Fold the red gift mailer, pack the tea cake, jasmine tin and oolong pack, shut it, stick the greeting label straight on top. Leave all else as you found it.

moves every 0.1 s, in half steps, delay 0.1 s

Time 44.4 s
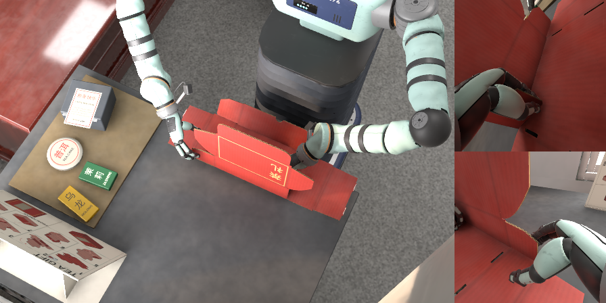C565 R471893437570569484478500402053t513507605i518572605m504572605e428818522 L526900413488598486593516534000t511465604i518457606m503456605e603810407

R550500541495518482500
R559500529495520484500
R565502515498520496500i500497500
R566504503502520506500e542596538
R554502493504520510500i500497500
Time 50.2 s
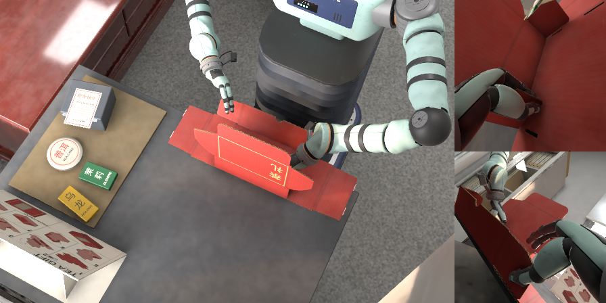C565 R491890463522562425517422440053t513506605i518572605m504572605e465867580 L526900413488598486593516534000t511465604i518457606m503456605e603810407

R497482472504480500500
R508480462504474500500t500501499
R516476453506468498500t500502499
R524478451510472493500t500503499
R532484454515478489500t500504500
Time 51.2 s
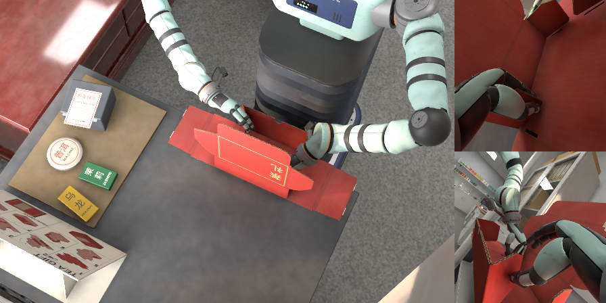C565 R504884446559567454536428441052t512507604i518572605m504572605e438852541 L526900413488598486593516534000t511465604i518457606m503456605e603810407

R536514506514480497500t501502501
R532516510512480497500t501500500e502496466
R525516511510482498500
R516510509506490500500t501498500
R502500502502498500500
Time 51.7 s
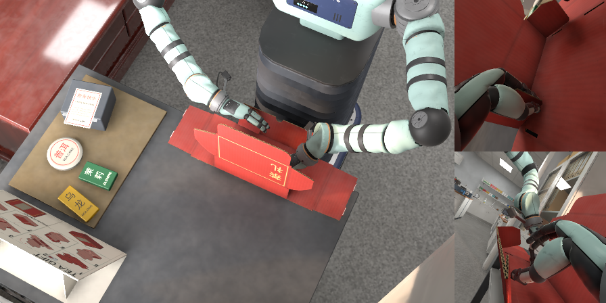C565 R513888449568569475546433441049t512510605i518572605m504572605e437849530 L526900413488598486593516534000t511465604i518457606m503456605e603810407

R482486491494512502500t502497500
R463474486486524503500t501497500
R450474492482530505500t501497500
R448480499482532505500
R447488509482532507500t500498500
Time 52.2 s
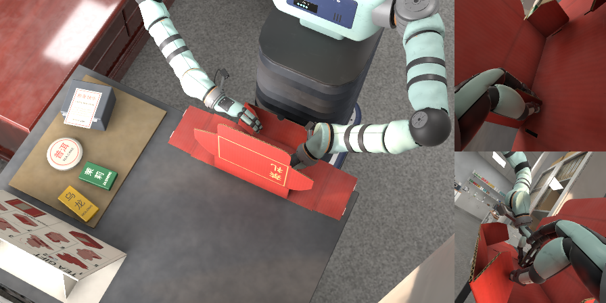C565 R507884447562568461540430441052t514507605i518572605m504572605e437850537 L526900413488598486593516534000t511465604i518457606m503456605e603810407

R451496518482530509500
R457504528483526511500t499500500
R464508532485522511500
R481504521490512507500t499501500
R496500508496504504500
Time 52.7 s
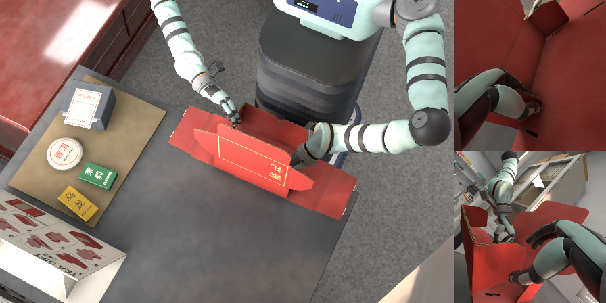C565 R493884452543565437532424443053t513506605i518572605m504572605e444857558 L526900413488598486593516534000t511465604i518457606m503456605e603810407

hold
hold
hold
R483504523503508482500t500497500i500503500m500503500
R466510546506516464500t500492500i500509500m500509500
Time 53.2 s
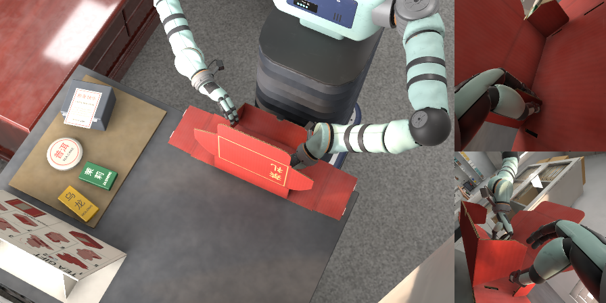C565 R492884453541564435530423443053t513506605i518572605m504572605e445857560 L526900413488598486593516534000t511465604i518457606m503456605e603810407

R467518558506520458500t500491500i500510500m500510500
R477528559506522456500
R487538557506522456500
R493544556506520458500
R497548552506520456500
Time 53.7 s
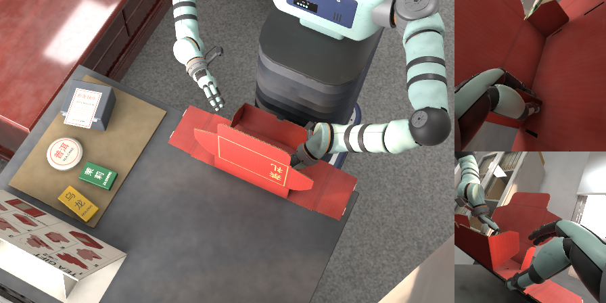C565 R486891469551550430488424437072t513497605i518582605m504582605e460863579 L526900413488598486593516534000t511465604i518457606m503456605e603810407

R500550548508520456500
R496554544508520458500
R490558536506520458500
R479556519506520458500e544524498
R466550502508520458500e529524485
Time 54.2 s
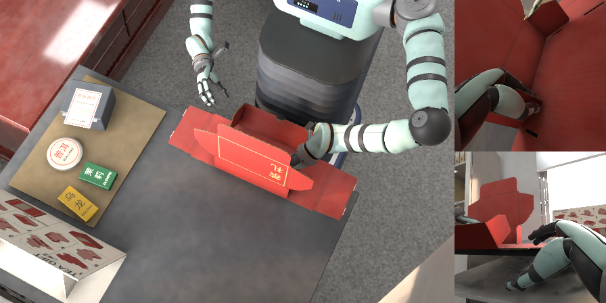C565 R484906480554532422448441439072t513497605i518582605m504582605e477868588 L526900413488598486593516534000t511465604i518457606m503456605e603810407

R455536482508520458500e513524477
R454516468508518464500
R469484476505508480500
R487454489498498498500
R498436496494490510500
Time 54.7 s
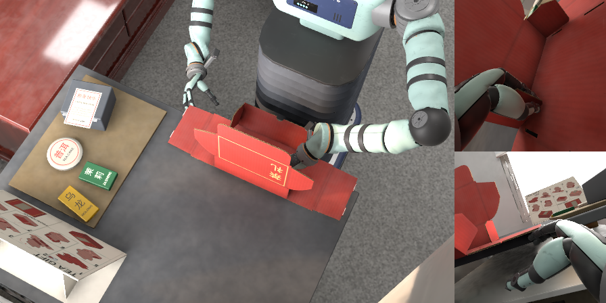C565 R474909476552521417426462444072t513497605i518582605m504582605e480872584 L526900413488598486593516534000t511465604i518457606m503456605e603810407

R506428496491484514500
R512428493489480515500
R521434487489478517500
R529440483487478519500 L502512500
R535444480487478519500i501500500
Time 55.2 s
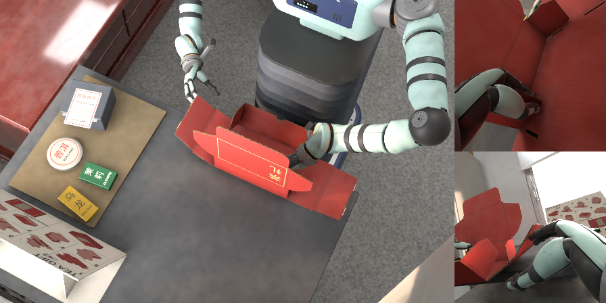C565 R477891474562522425443448437072t513497605i517582605m504582605e470865586 L525900413488598486593516534000t511465604i518457606m503456605e603810407

R539454476487478519500
R543462474487478517500i501499500
R545470474489478517500
R549478472491480518500
R562488471491484514500
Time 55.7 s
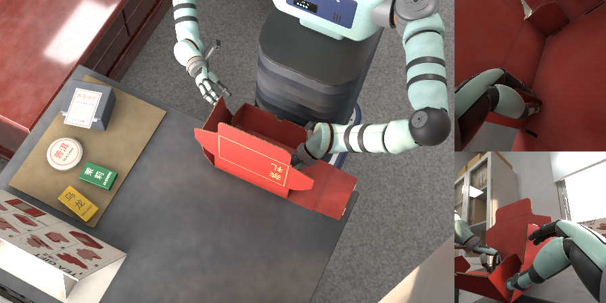C565 R489881467572526436466433434072t513497605i518582605m504582605e460864579 L526900413488598486593516534000t511465604i518457606m503456605e603810407

R569496471493488512500
R555500473495496512500
R531502474497502512500
R513502471505500514500
R504504466511496519500m499500500
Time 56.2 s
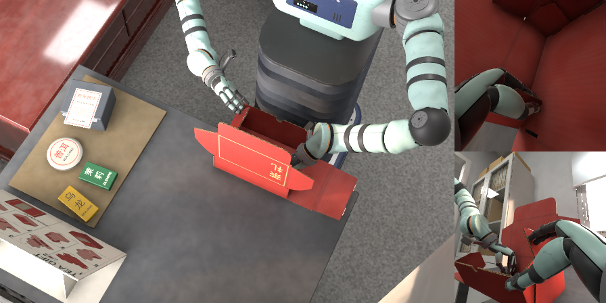C565 R502881460572531438477426436072t513497605i518581605m504582605e461869570 L526900413488598486593516534000t511465604i518457606m503456605e603810407

R500502466517494521500
R500502466521494523500
R499502472525496521500m499498501
R499504478525498519500
R499504484525500513500m499497501
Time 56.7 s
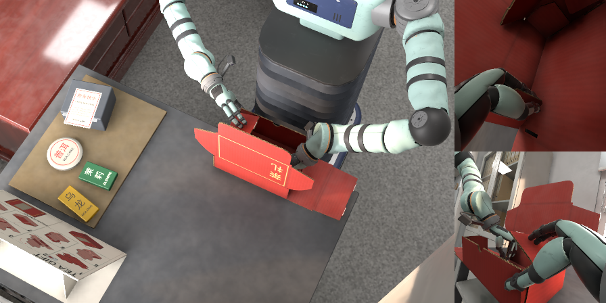C565 R501883452566555449493436423073t514496605i518581605m504583605e448862559 L526900413488598486593516534000t511465604i518457606m503456605e603810407

R501504488524502509500t498501500
R500504490522502509500
R500504492522502509500
R502504494522504509500
R502504494522504509500
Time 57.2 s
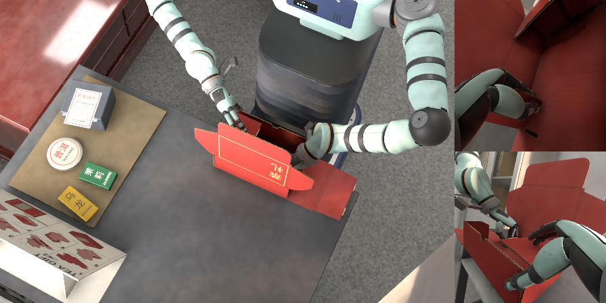C565 R501885450560570460497453412072t513496604i518581605m504582605e438851548 L526900413488598486593516534000t511465604i518457606m503456605e603810407

R504504494522504509500
R504506494522504509500t499501500e482464457
R502506496522506507500
R502506498522508507500t500502500
R502506498520508507500
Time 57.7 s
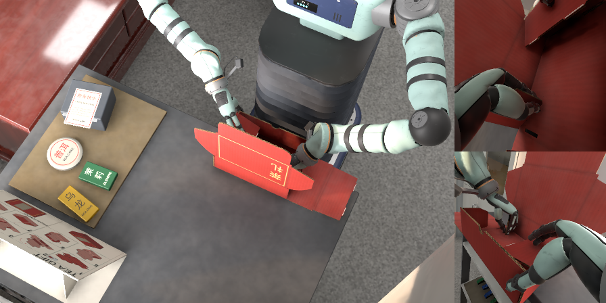C565 R501887449552581472495470405072t511497604i518581605m504581605e433843539 L526900413488598486593516534000t511465604i518457606m503456605e603810407

R502506498518506509500
R502506506509492512500t501500500m498499500
R501506514499478514500
R499506514493470516500
R496504510493468516500t501499500
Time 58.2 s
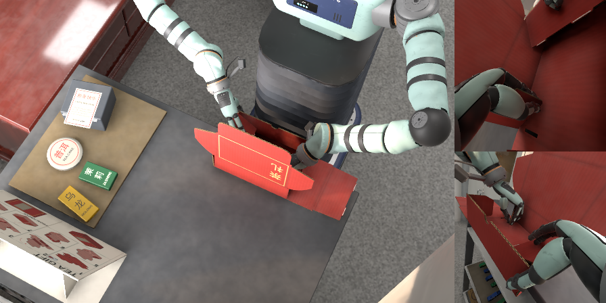C565 R501889451544588481505476403072t512498604i518581605m503584605e431837533 L526900413488598486593516534000t511465604i518457606m503456605e603810407

R492504504493468516500m499496500
R490502500493470516500m500495500
R488502497493470516500
R490502496493472514500m500495500
R494500498498484508500m500495500
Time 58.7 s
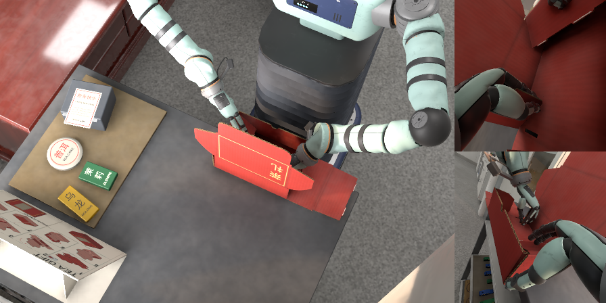C565 R498891451535592485537472411072t513497604i518581605m503583605e429826527 L526900413488598486593516534000t511465604i518457606m503456605e603810407

R498500500500494504500
Rm500495501
R500498500
hold
R500500500t500504500i500497500m500497500
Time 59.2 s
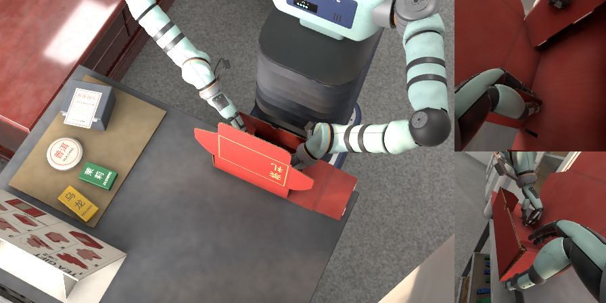C565 R498891451534593486542472414072t513497604i518581605m503582605e429822524 L526900413488598486593516534000t511465604i518457606m503456605e603810407

R496500494498488506500t500506500i500495500m500499500
R493500490493476514500i500495500m499500500
R493500486493470516500t500506500i500495500m499500500
R495500486493470516500t500506500i500495500
R493498486493470518500t500506500i500499500
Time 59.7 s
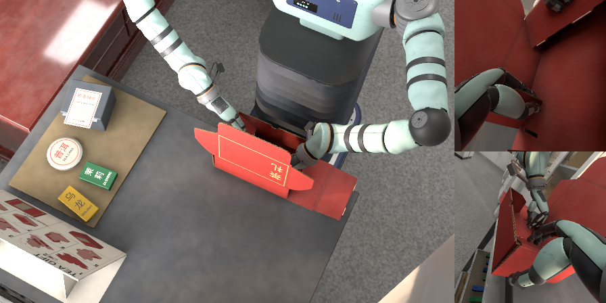C565 R496891449528595487559472424063t513504604i518576605m503583605e430814517 L526900413488598486593516534000t511465604i518457606m503456605e603810407

R495498486493470518500t500505500i499500500
R495500486493470518500t500505500
R497500486493470516500t500504500
R499498488495476514500t499504500
R498498492495482512500t499504500
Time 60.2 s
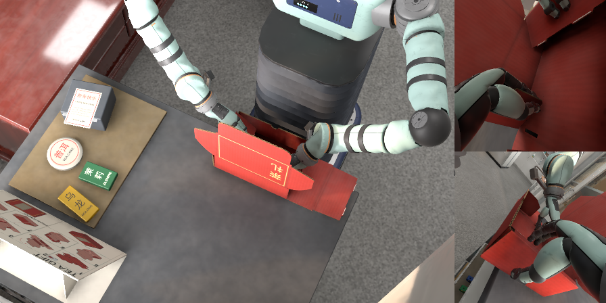C565 R494891445517597485581478446056t513511604i518577605m503582605e435803504 L526900413488598486593516534000t511465604i518457606m503456605e603810407

R500498492496484510500
R500498492498486510500t500503500
R504508494503492514500t500503500
R506518494507498518500
R504516496505500512500t500502500
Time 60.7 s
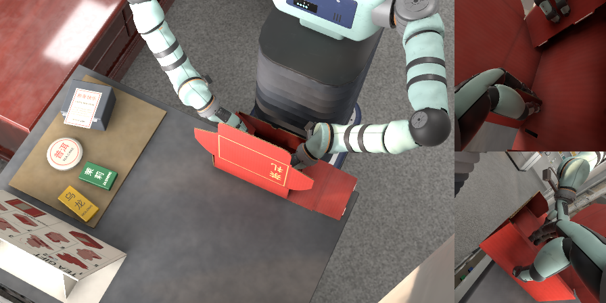C565 R494892443508599486589487457051t513515604i518577605m503582605e440797496 L526900413488598486593516534000t511465604i518457606m503456605e603810407

R498510500t500502500
R494508504t500502500
R494508504t500502500
R494506504t500502500
R494506504t500502500
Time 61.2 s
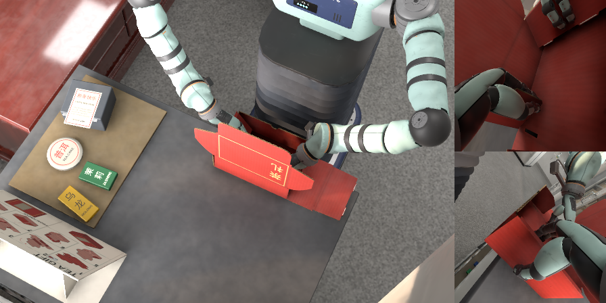C565 R494895444504599488589490456049t513518604i517577605m503582605e442797493 L526900413488598486593516534000t512465604i518457606m503456605e603810407

R494504504t500502500
R494500504t500502500
R494498504t500502500
R492496504t500502500
R490496505t500502500i500498500
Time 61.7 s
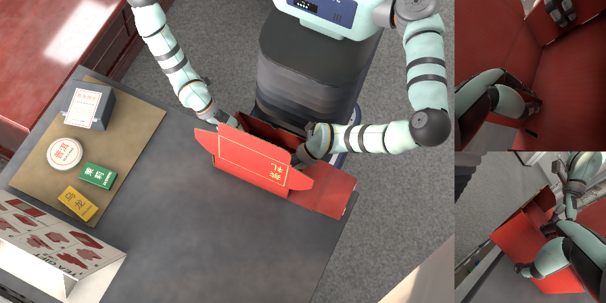C565 R492896445504599488589491456047t513520604i518579605m503582605e441798495 L526900413488598486593516534000t512465604i518457606m503456605e603810407

R488496505t500502500
R490494505
R494494504t500502500
R498496502i500496501
Rt500502500i500496501
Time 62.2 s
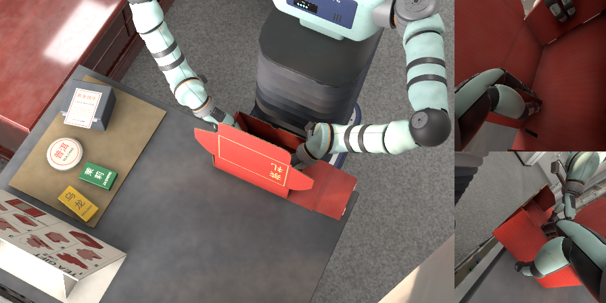C565 R490895446504599488589491456046t513523604i518581604m503582605e440797496 L526900413488598486593516534000t512465604i518457606m503456605e603810407

hold
Rt499502500i500497501
hold
Ri500498500
Rt500501500i500498500
hold
Rt501511496i500488501m501494500
Rt503526488i499476501m501488500
